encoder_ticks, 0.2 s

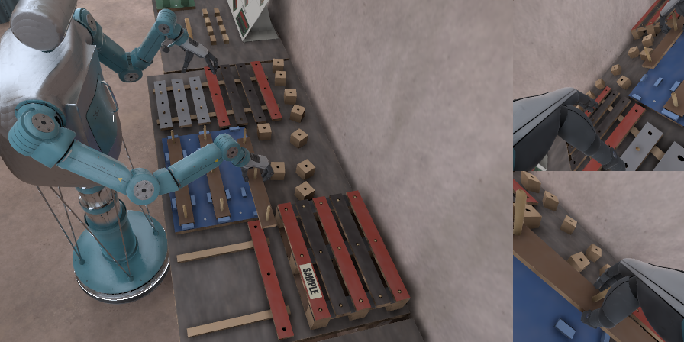R joints 50 9 -41 65 21 -64 23, 622 -102 101, 0 0 -100, 98 19 0, 45, tips 15 14 125, 21 74 126, 4 74 125. L joints 18 23 10 132 27 -110 9, 415 320 231, 0 0 -100, -100 0 0, 96, tips 15 12 123, 21 -106 124, 4 -106 125. Torso joints 416. Base. Camera 527 -988 1245, 7 62 -78, 100 -5 5
2622,2151,1579,2783,2287,1320,2310,45,15,14,125,21,74,126,4,74,125,2252,2312,2161,3550,2353,799,2149,96,15,12,123,21,-106,124,4,-106,125,416,0,0,2048

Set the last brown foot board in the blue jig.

2615,2081,1553,2751,2224,1327,2366,30,16,33,122,20,63,123,4,67,124,2252,2312,2161,3550,2353,799,2149,96,15,12,123,21,-106,124,4,-106,125,417,0,0,2048
